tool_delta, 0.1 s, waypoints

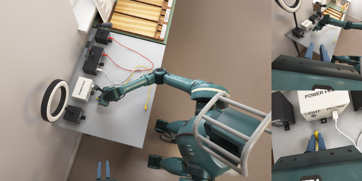R -172 1133 338, -50 86 12, 21 -1 98, 10. L -95 873 -38, -10 50 86, 99 0 11, 22. Base. Camera 1985, 5 94 33, 100 -5 0

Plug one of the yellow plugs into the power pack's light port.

R504500508498500503490 L499500500500501500501 B500500500
